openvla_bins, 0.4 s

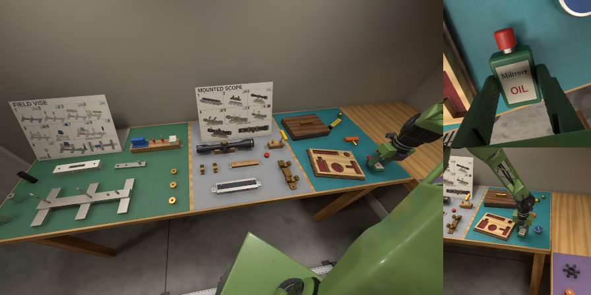R 758 86 775, 0 65 76, 100 2 -2, 45. Base. Camera 680, 0 -65 -76

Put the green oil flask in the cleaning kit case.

66 106 104 129 130 132 83 128 128 128
